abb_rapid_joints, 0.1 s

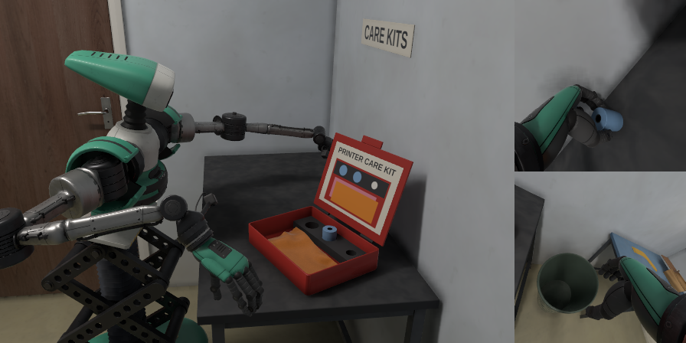R joints 107 112 -87 128 -112 64 -139, 428 -467 161, 8 -2 -100, 94 -34 9, 70, tips 15 4 125, 21 89 125, 4 90 126, -12 90 122, -28 92 108. L joints 94 41 -87 40 77 -47 1, 740 442 41, 0 18 -98, -100 0 0, 35, tips 15 -14 124, 24 -66 125, 7 -63 125, -10 -40 62, -21 -40 56. Torso joints 175. Base. Camera 532 -1169 716, -8 93 -37, 100 8 0
T_ROB_R: MoveAbsJ [107.4,112.1,-86.5,128.0,-112.2,64.0,-139.4], vmax, fine, tool0;
T_ROB_R: g_MoveTo 69.9;
T_ROB_R: Set_thumb [15.2,4.4,124.8];
T_ROB_R: Set_index [21.0,89.0,125.0];
T_ROB_R: Set_middle [3.8,89.6,125.6];
T_ROB_R: Set_ring [-12.4,90.0,122.0];
T_ROB_R: Set_little [-27.6,91.8,108.3];
T_ROB_L: MoveAbsJ [94.0,40.5,-86.8,39.8,77.0,-46.8,0.7], vmax, fine, tool0;
T_ROB_L: g_MoveTo 35.0;
T_ROB_L: Set_thumb [15.3,-14.3,124.4];
T_ROB_L: Set_index [24.1,-65.7,125.1];
T_ROB_L: Set_middle [6.7,-62.9,125.2];
T_ROB_L: Set_ring [-9.9,-40.1,61.7];
T_ROB_L: Set_little [-20.7,-39.7,55.8];
Set_torso [175.2];
Set_base [0.0,0.0,0.0];

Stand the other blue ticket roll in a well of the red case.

T_ROB_R: MoveAbsJ [107.3,112.2,-86.7,128.0,-112.3,63.7,-139.4], vmax, fine, tool0;
T_ROB_R: g_MoveTo 69.8;
T_ROB_R: Set_thumb [15.3,4.5,124.8];
T_ROB_R: Set_middle [3.8,89.7,125.7];
T_ROB_R: Set_ring [-12.4,90.1,122.0];
T_ROB_R: Set_little [-27.6,91.9,108.3];
T_ROB_L: MoveAbsJ [97.5,41.9,-89.7,42.2,78.6,-48.7,1.7], vmax, fine, tool0;
T_ROB_L: g_MoveTo 20.1;
T_ROB_L: Set_thumb [17.0,-36.5,121.0];
T_ROB_L: Set_index [22.7,-55.1,121.6];
T_ROB_L: Set_middle [6.1,-52.2,121.0];
T_ROB_L: Set_ring [-9.9,-40.0,59.6];
T_ROB_L: Set_little [-20.8,-39.4,54.4];
Set_torso [176.3];
